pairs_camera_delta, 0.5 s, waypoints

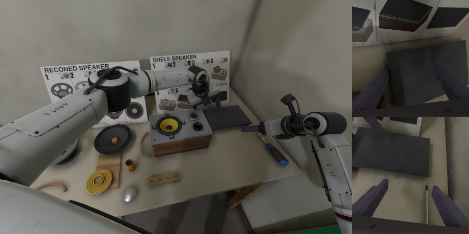R 347 44 604, -12 10 99, 98 -15 13, 94. L 171 -25 702, 37 49 79, 89 -42 -16, 94. Base. Head 18 46. Camera 535, 0 -70 -72

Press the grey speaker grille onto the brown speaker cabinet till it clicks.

R: position x=-4 y=-78 z=+63 rotation rx=-2.0 ry=-5.5 rz=+5.1 | L: position x=+15 y=-2 z=+2 grip=-1 | base forward=+0 left=+0 turn_left=+0.0 | head pan=-0.1 tilt=+0.0
